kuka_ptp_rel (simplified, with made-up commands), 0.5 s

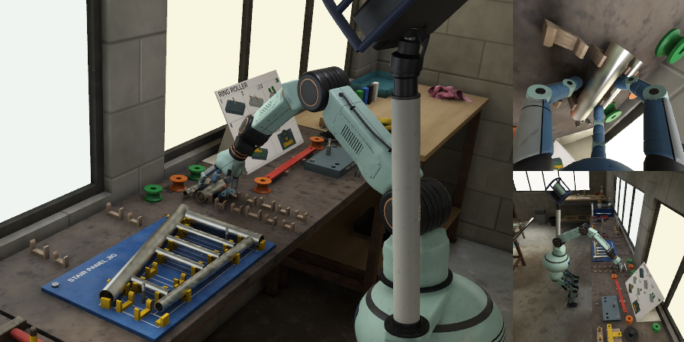R joints 23 45 78 41 23 -57, 658 -238 858, 53 0 -85, 85 1 53, 54, tips 0 -36 147, 30 18 147, -30 18 146. Torso joints 239. Base. Camera -382 1378 1707, 45 -81 -38, -86 -51 7

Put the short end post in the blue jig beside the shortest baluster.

PTP_REL {A1 -0.05, A2 0.16, A3 -0.21, A4 -0.06, A5 -0.01, A6 0.10}
GRIP(32.3)
SET_thumb({thumb_x 0.0, thumb_y 11.4, thumb_z 0.1})
SET_index({index_x -10.8, index_y -6.3, index_z 0.2})
SET_middle({middle_x 9.5, middle_y -5.5, middle_z 1.0})
